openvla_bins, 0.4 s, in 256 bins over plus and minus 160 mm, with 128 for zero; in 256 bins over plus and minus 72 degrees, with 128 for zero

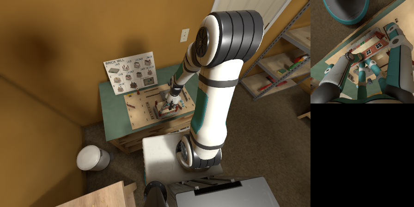R 112 14 869, -5 53 85, -33 -81 49, 2, tips 0 -8 147, 89 -29 145, 7 7 147, -6 7 147, -89 -29 145. Base. Camera 920, 0 -51 -86

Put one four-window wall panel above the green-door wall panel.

128 131 132 128 129 129 0 128 128 128 128 128 128 128 128 128 128 128 128 128 128 128 128 128 128
